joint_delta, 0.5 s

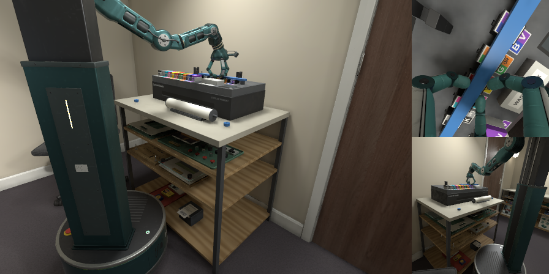R joints 64 52 58 6 -73 159, 345 -547 949, -12 -3 -99, -70 71 7, 31, tips 0 -28 135, 19 11 135, -19 11 135. Torso joints 680. Base. Camera -897 -460 1107, 92 -1 -38, -1 -100 2

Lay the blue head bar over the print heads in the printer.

R500503493500504500519t500491503i508505501m491505501 B500500500
